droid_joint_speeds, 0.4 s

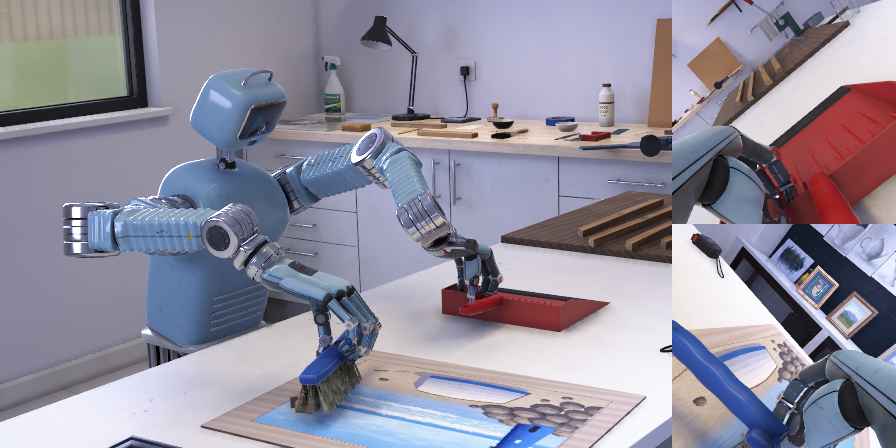R joints 89 88 -68 80 109 -44 -14, 699 -345 79, 3 -2 -100, 92 39 2, 33, tips 16 59 128, 24 109 128, 6 109 128, -11 108 123, -28 106 106. L joints 126 21 -118 52 102 -109 135, 641 114 38, -1 0 -100, 6 -100 0, 9, tips 16 -69 128, 25 -95 127, 6 -95 127, -11 -96 122, -28 -98 106. Torso joints 221. Camera 1758 -1559 598, -64 74 -20, 76 65 -5

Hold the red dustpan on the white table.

[0.03, -0.06, 0.16, -0.31, 0.28, -0.36, -0.51, 0.83, 0.000, 0.000, 0.000, 0.000, 0.000, 0.000, 0.000, 0.000, 0.000, 0.000, 0.000, 0.000, 0.000, 0.000, 0.000, 0.00, 0.00, 0.00, 0.00, 0.00, 0.00, 0.00, 1.00, 0.000, -0.021, -0.005, -0.001, 0.005, -0.003, 0.000, 0.000, 0.000, 0.000, 0.010, 0.000, 0.000, 0.011, 0.000, 0.000]
